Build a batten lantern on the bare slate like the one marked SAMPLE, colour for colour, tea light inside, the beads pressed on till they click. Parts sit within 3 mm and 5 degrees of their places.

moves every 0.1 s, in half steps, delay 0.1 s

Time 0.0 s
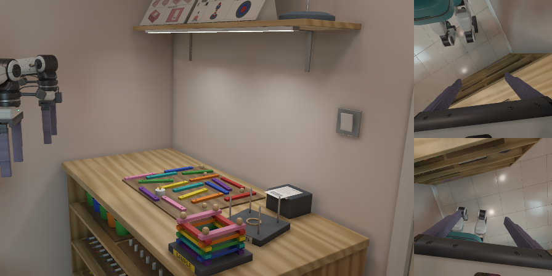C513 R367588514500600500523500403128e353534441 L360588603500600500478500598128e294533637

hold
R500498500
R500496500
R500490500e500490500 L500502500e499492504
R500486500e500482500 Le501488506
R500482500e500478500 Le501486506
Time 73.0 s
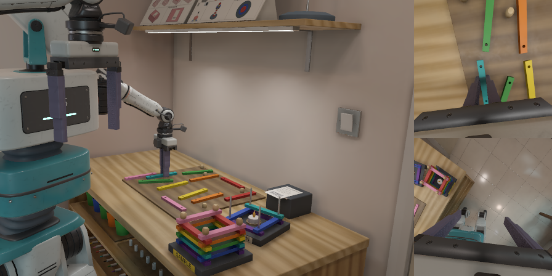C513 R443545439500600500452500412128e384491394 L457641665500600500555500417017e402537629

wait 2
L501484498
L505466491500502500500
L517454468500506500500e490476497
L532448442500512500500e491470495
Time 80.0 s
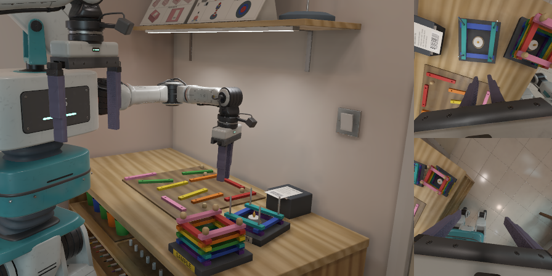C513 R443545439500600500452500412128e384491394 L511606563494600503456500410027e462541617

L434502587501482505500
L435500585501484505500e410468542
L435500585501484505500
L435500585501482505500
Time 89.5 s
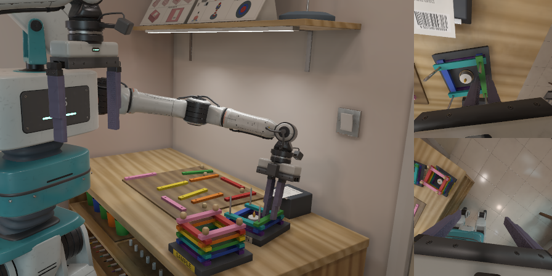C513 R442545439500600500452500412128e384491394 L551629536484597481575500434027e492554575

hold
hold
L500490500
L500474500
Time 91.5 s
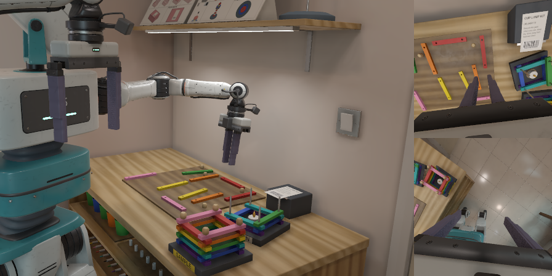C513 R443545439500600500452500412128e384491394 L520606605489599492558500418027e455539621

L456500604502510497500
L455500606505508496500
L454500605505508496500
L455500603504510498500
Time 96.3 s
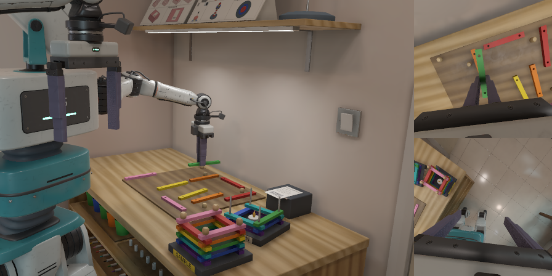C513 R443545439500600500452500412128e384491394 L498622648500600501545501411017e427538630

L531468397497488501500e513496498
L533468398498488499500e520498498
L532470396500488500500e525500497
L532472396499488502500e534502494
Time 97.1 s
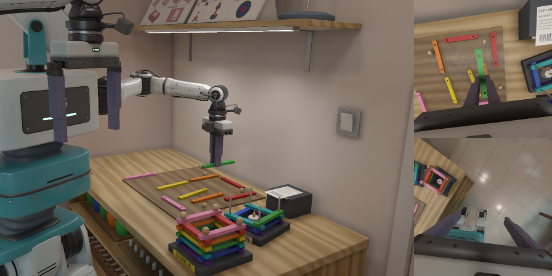C513 R443545439500600500452500412128e384491394 L512610603500600501560501420017e441538627

L533490394498488499500
L533494394498488499500
L533498394500488500500
L533502394500488500500
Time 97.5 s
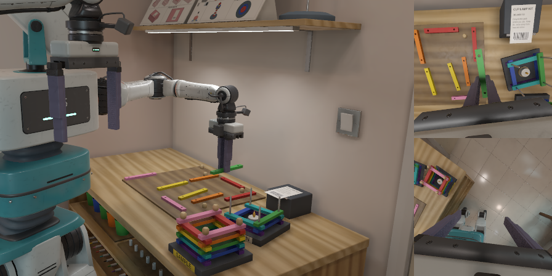C513 R443545439500600500452500412128e384491394 L518608583500600501566500425017e452540623

L533508394498488499500
L532512400498488499500
L529516408500490500500e564508447
L520516431500492500500e546504458
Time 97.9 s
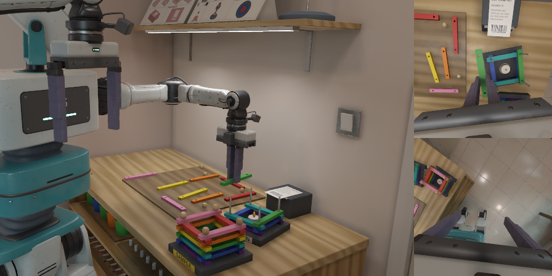C513 R443545439500600500452500412128e384491394 L526611558499600501573501432017e472543609

L513514454e528502472
L506508478498498499500
L503502490
L502500497
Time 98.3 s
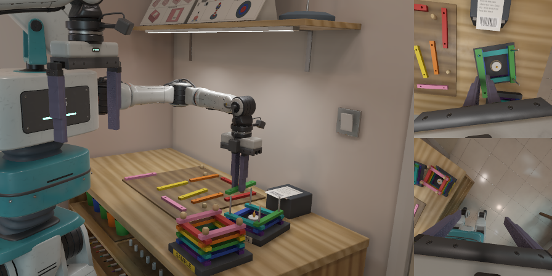C513 R443545439500600500452500412128e384491394 L527612552500600501575501433017e476544606

hold
hold
L501508503
L502516501500498500500
L500520500
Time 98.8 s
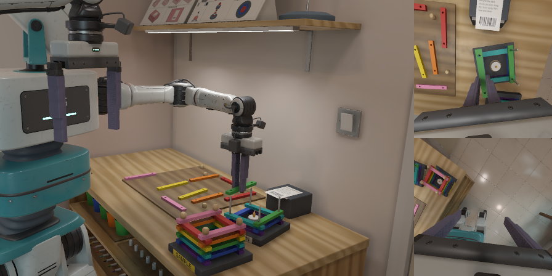C513 R443545439500600500452500412128e384491394 L528614552500600500575501434017e476544605

L500526500
L500540500
L500552500
L500554500
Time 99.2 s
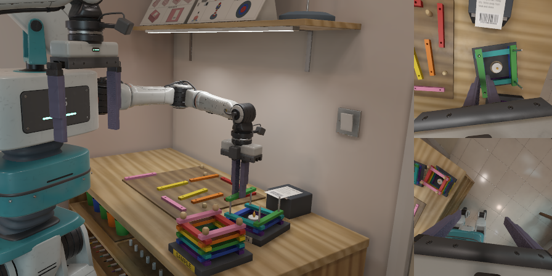C513 R442545439500600500452500412128e384491394 L528619551500600500575501434017e476545605

L500544500
L500530500
L500518500
L500508500
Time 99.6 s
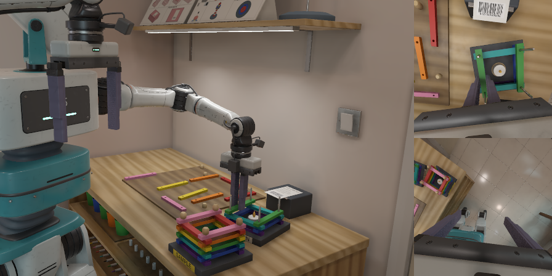C513 R443545439500600500452500412128e384491394 L528629552500600500575501434017e477548604

hold
hold
hold
L500502500500500500510
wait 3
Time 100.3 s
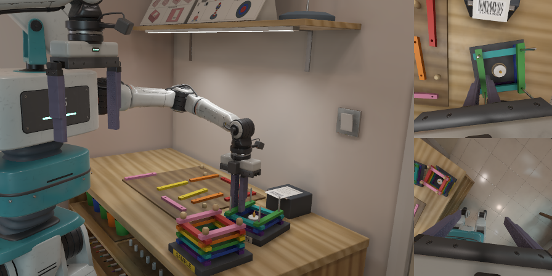C513 R442545439500600500452500412128e384491394 L528630552500600500575500434017e477548604

hold
hold
L500496500
L500482500
L499464502
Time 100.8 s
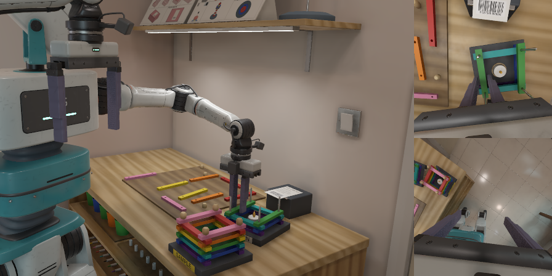C513 R443545439500600500452500412128e384491394 L528630552500600500575500434027e477548604

L496436507
L490416517
L475424538500502500500
L462448559
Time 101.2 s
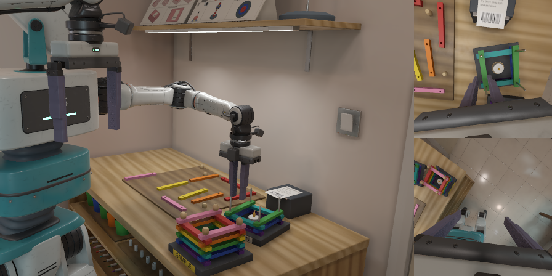C513 R443545439500600500452500412128e384491394 L527617553500600500575500434027e474545607

L451486578
L444516586499502502500
L443534587
L444538586
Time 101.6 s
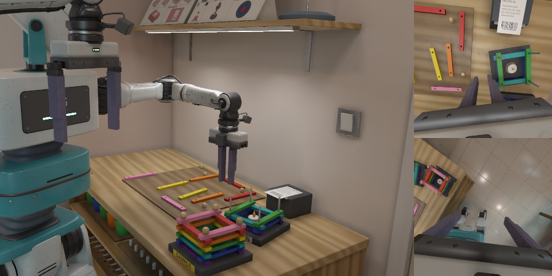C513 R443545439500600500452500412128e384491394 L517613569500600500574500433027e460541619

L445542584e422490537
L445544584502502501500e422488530
L447546585e426482523
L445546584e431482517
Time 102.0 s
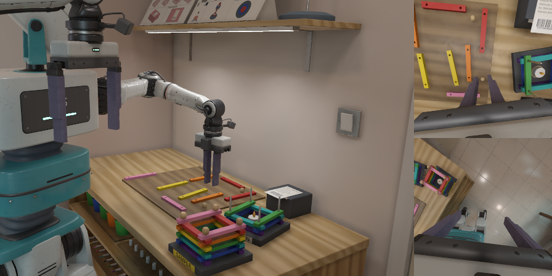C513 R443545439500600500452500412128e384491394 L505621587500600500574500432027e443538627

L448544579500502500500
L455542571
L464532556
L478520536
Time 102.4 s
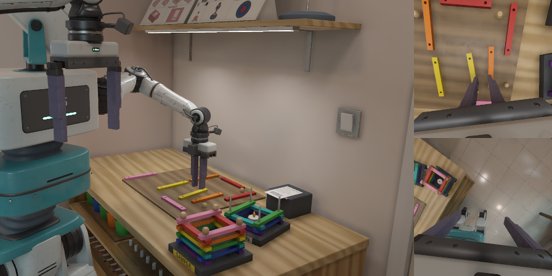C513 R442545439500600500452500412128e384491394 L493632606500600500573500431027e428533630

L489510519
L495504509
hold
hold
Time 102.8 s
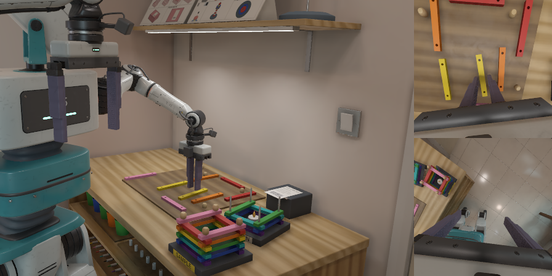C513 R443545439500600500452500412128e384491394 L490634610500600500573500431027e426533630

hold
L499514502
L499526502500502500500
L499528502
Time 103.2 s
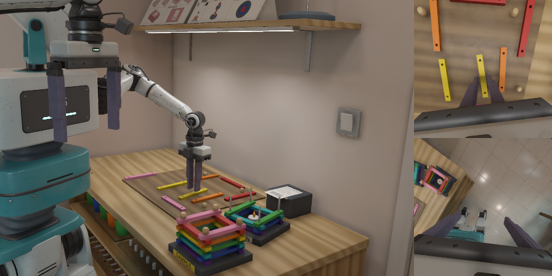C513 R443545439500600500452500412128e384491394 L490636610500600500573500431027e427533630

L500522500
L500514500e504506500
L500510500e502508501
hold
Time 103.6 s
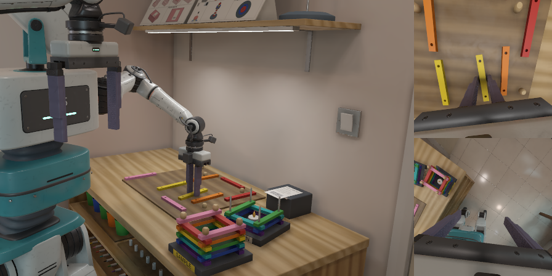C513 R443545439500600500452500412128e384490394 L490641610500600500572500431027e429534630

L500502500
hold
L500500500500500500473
hold
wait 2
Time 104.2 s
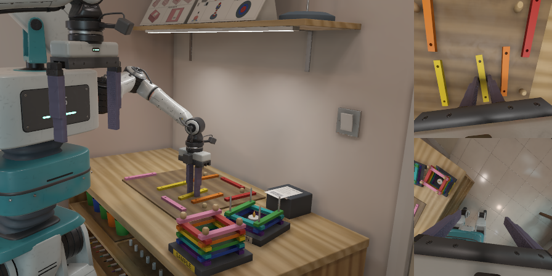C513 R443545439500600500452500412128e384490393 L490641610500600500572500431022e429534630

hold
hold
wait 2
L500482500
L502462497500502500500
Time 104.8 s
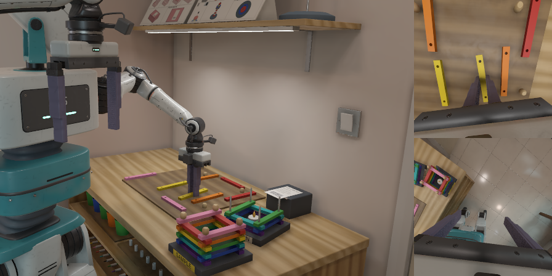C513 R443545439500600500452500412128e384490393 L490641610500600500572500431017e429534630

L511442490500512500500
L521430480502522501500
L529430471501530503500e513506498
L534438467499536502500
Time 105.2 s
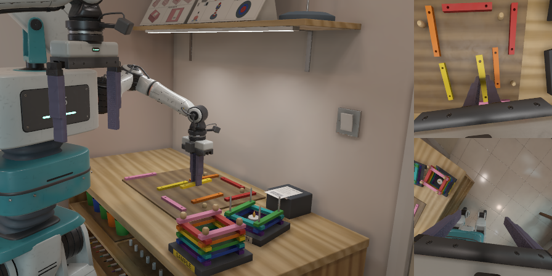C513 R443545439500600500452500412128e384491394 L494626606500600501561501421017e428533630

L540444464500540500500
L545448459500540500500
L550458455500540500500
L552468452500538500500
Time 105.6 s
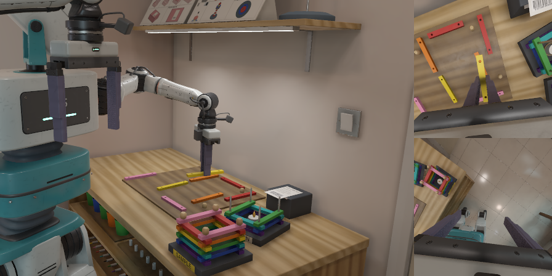C513 R443545439500600500452500412128e384491394 L504614598500600501535501406017e436535628

L554476448500538500500
L557482448500540500500
L560488447500540500500
L560492447500538500500
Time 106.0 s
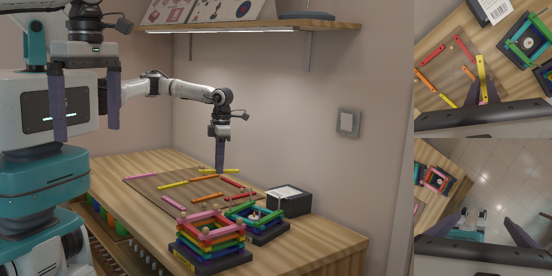C513 R443545439500600500452500412128e384491394 L514610588500600501509501400017e447538625

L558496446498538499500
L558500446499538497500
L560500447501538498500
L560502447500540500500e563510454
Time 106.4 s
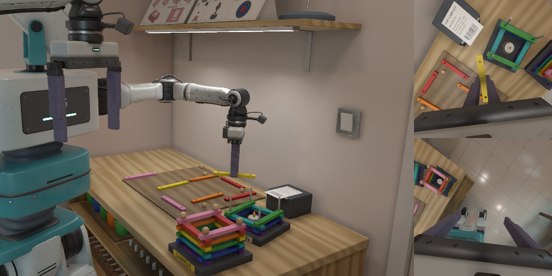C513 R443545439500600500452500412128e384491394 L527610576500600500480500402017e462542617

L558504446498540499500e558508450
L558504446499538497500e554506448
L557508448501538498500
L557508448501538498500
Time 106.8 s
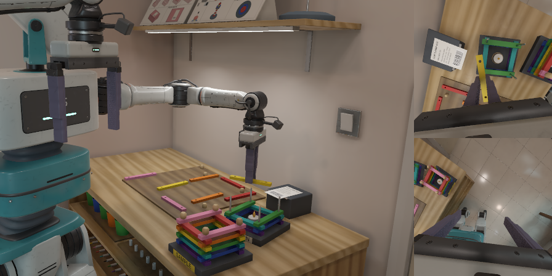C513 R443545439500600500452500412128e384491394 L540610564500600500452500412017e475544606

L546510458501532498500
L535508469499524497500
L519506483498514499500
L509504493
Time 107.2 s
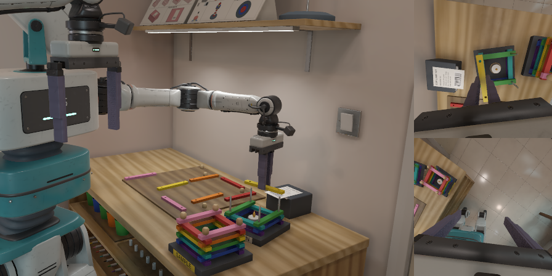C513 R443545439500600500452500412128e384491394 L549612556500600500434500425017e484546595

L504502498
L503500499501500498500
L500500500
hold
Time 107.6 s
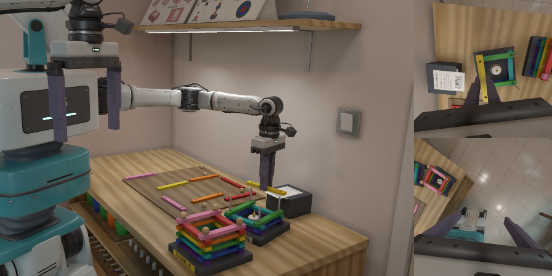C513 R443545439500600500452500412128e384491394 L550613555501600500433501426017e485546593

hold
L499506502499500502500
L497514501
L497518501
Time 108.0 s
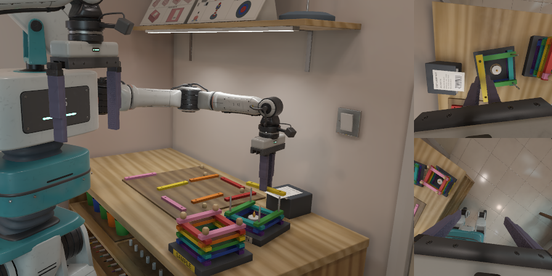C513 R443545439500600500452500412128e384491394 L549614555500600500433500425017e485546593

L499520502
L499532502
L500546500
L500546500
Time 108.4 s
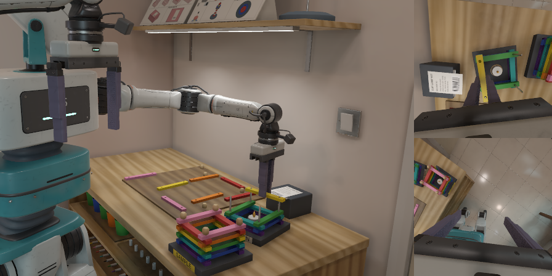C513 R443545439500600500452500412128e384491394 L549620555500600500433500425017e485548593

L500538500
L500526500
L500518500
hold
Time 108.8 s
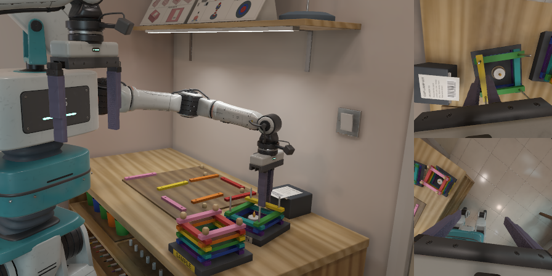C513 R443545439500600500452500412128e384491394 L549627555500600500433500425017e485550593

hold
hold
L500500500500500500510
hold
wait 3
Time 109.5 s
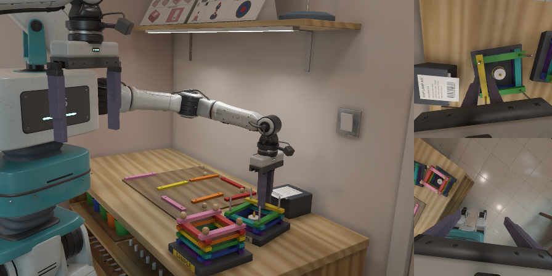C513 R443545439500600500452500412128e384491394 L549627555500600500433500425027e485551593

hold
L500492500
L500476500
L494452506500492500500
L481428517500482500500
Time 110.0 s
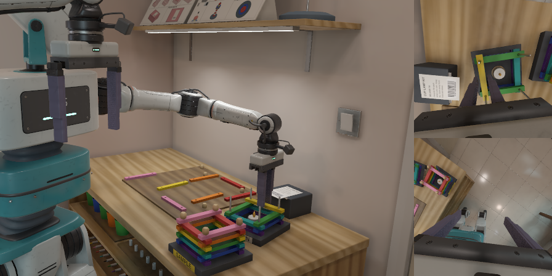C513 R443545439500600500452500412128e384491394 L549624556500600500434500425027e484549594

L462426536499474502500
L441446556499466502500
L428472569500462500500
L422496572500462500500
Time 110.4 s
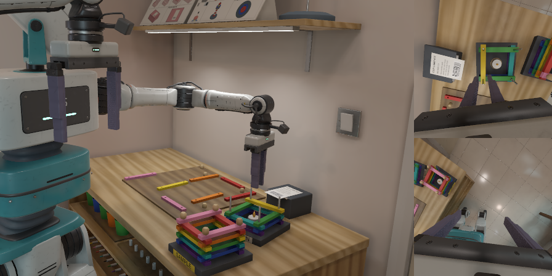C513 R443545439500600500452500412128e384491394 L542611563500600500449500414027e478545603

L421512574501464503500
L421520574501464503500
L422522572499462502500
L421524574499462502500
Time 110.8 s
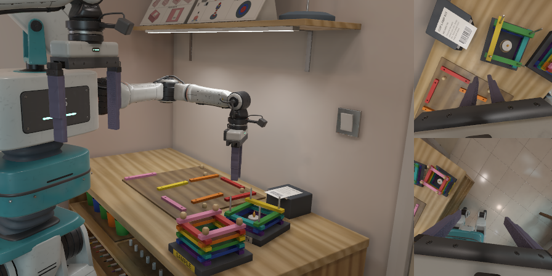C513 R443545439500600500452500412128e384491394 L523613581501600500478500402027e456540621

L421526574499464502500e411480540
L424528573499464502500
L425528572499462502500
L424530573502462501500
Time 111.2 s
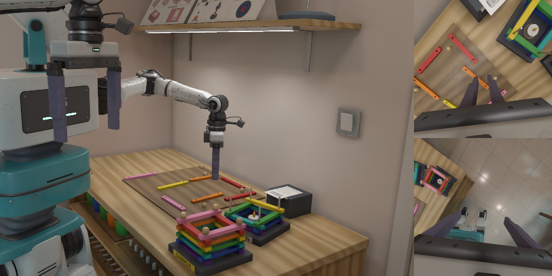C513 R443545439500600500452500412128e384491394 L508618595500600499503499400027e441536627

L424530573502464501500
L424530573500464500500e420482506
L423530570500462500500e422488502
L425530572500462500500e427486498
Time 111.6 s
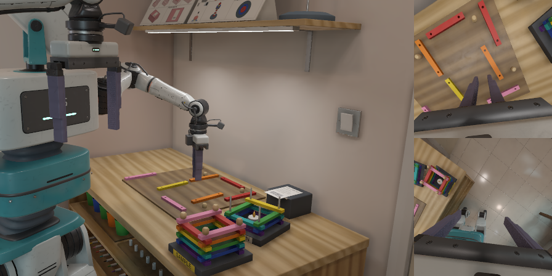C513 R443545439500600500452500412128e384491394 L491625611500600500531500405027e423531630

L426530570499464502500e438488495
L429528567499466502500e443494494
L443522557500472500500e453494493
L460516539502480501500e473500495
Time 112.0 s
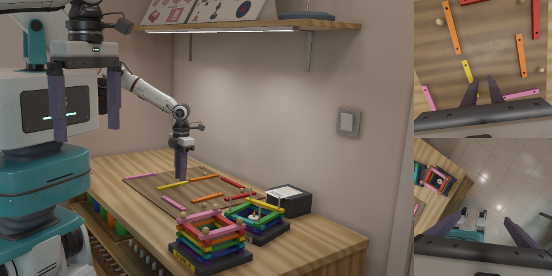C513 R443545439500600500452500412128e384491394 L473632628500600499558499419027e406528628

L475510522502488501500e483502497
L488506512e494498499
Le500500500
hold
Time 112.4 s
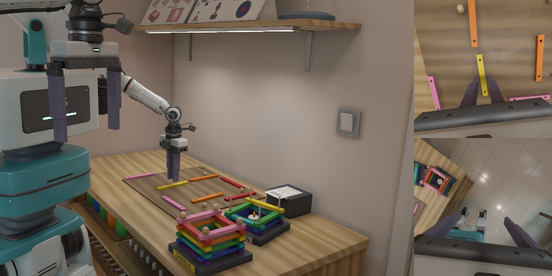C513 R443545439500600500452500412128e384490394 L468634632500600499564499423027e404528628

hold
L500514500502500501500
L500528500
L500530500
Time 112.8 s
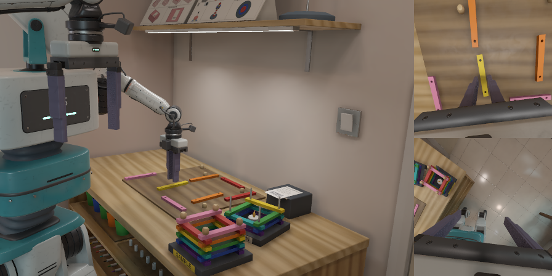C513 R442545439500600500452500412128e384491394 L468635632500600500564500423027e404529628

L501522498
L501516498
L500510500
hold
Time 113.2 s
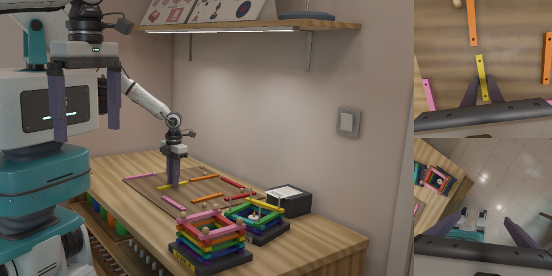C513 R443545439500600500452500412128e384491394 L469640632500600500564500423027e407530629

L500502500
L500500500500500500473
hold
hold
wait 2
